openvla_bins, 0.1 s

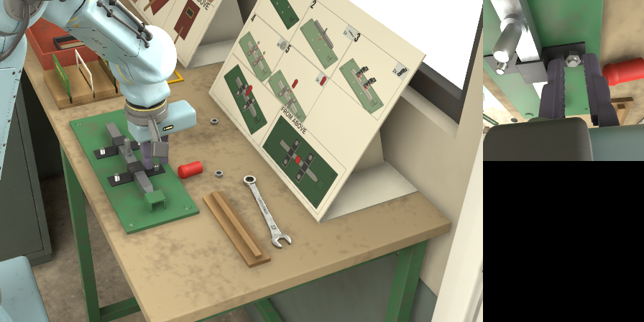R -150 -1 1191, -1 80 60, 86 -29 41, 17. Camera 1667, 2 -80 -60

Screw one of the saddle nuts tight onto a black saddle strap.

129 129 128 128 123 123 60
